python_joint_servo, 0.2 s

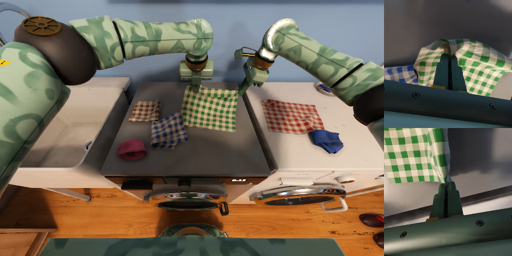R joints 95 34 -76 69 120 -104 -23, 638 -210 963, 12 21 -97, 99 -1 12, 3. L joints 113 0 -107 60 120 -87 85, 632 -16 978, 29 -1 -96, -1 -100 1, 3. Torso joints 269. Base. Head 0 52. Camera 171 0 1296, 62 0 -79, 0 -100 0
right.servo_j([1.653, 0.586, -1.321, 1.205, 2.096, -1.811, -0.403])
right.gripper.move(0.003)
left.servo_j([1.973, -0.006, -1.859, 1.042, 2.101, -1.514, 1.482])
left.gripper.move(0.003)
torso.move(0.269)
base.move(0.000, 0.000, 0.000)
head.move(0.001, 0.902)

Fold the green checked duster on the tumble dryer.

right.servo_j([1.651, 0.594, -1.323, 1.229, 2.093, -1.806, -0.388])
left.servo_j([1.970, 0.005, -1.855, 1.052, 2.116, -1.524, 1.473])
left.gripper.move(0.005)
head.move(0.004, 0.902)
